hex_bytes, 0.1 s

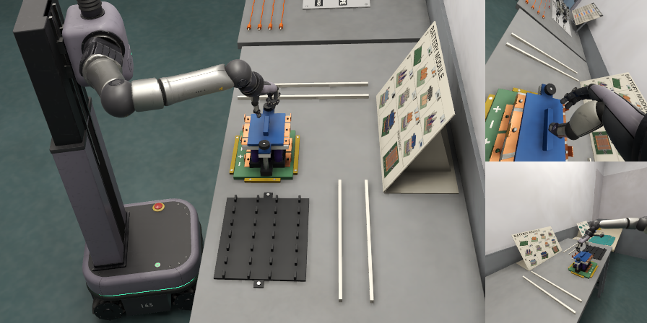R -42 1108 1438, 0 100 -1, 68 1 73, 38, tips 12 14 104, 20 64 105, 5 65 105, -9 34 55. Base. Camera 1263, -6 67 74, 100 9 0

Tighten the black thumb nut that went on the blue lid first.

7FA7FD8038008008008548008008008008008008008008008008008008268F5805
